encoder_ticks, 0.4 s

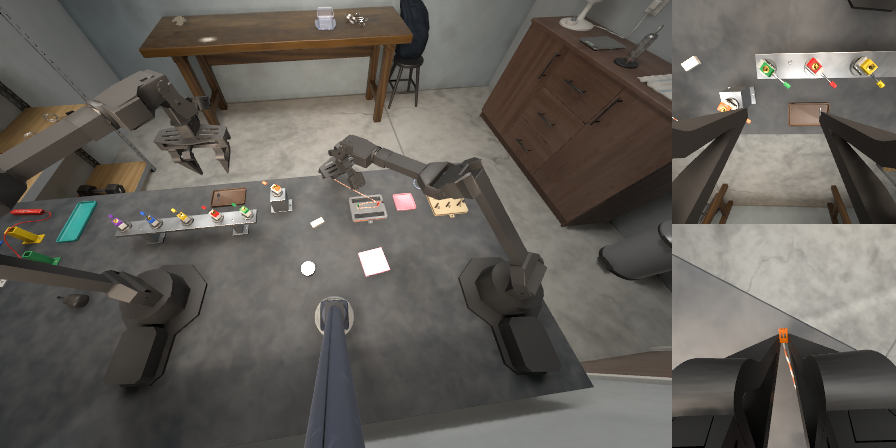R joints 47 53 48 -2 59 -168, 500 -5 15, 25 23 -94, 59 -81 -4, 6. L joints 31 -8 97 2 91 32, 331 301 234, -1 -3 -100, -2 100 -3, 66. Camera -92 -2 653, 51 -1 -86, -2 -100 0
2584,2650,2589,2026,2725,134,6,2398,1959,3152,2069,3079,2410,66

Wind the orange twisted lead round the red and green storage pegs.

2586,2654,2589,2026,2718,132,30,2398,1959,3152,2069,3079,2410,66
